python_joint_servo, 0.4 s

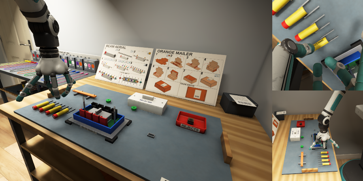R joints -19 40 102 -1 38 121, 567 169 102, -1 -1 -100, -20 -98 1, 28, tips 0 -22 146, 112 -36 130, 13 18 146, -13 18 146, -112 -36 129. Torso joints 796. Base. Camera 166 -254 338, 90 21 -38, 25 -97 5
arm.servo_j([-0.324, 0.694, 1.786, -0.017, 0.669, 2.112])
arm.gripper.move(0.028)
arm.move_thumb(0.000, -0.022, 0.146)
arm.move_index(0.112, -0.036, 0.130)
arm.move_middle(0.013, 0.018, 0.146)
arm.move_ring(-0.013, 0.018, 0.146)
arm.move_little(-0.112, -0.036, 0.129)
torso.move(0.796)
base.move(0.000, 0.000, 0.000)

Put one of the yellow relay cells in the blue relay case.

arm.servo_j([-0.435, 0.829, 1.665, -0.007, 0.650, 2.215])
arm.move_thumb(0.000, -0.023, 0.146)
arm.move_middle(0.012, 0.018, 0.146)
arm.move_ring(-0.013, 0.017, 0.146)
arm.move_little(-0.112, -0.037, 0.130)
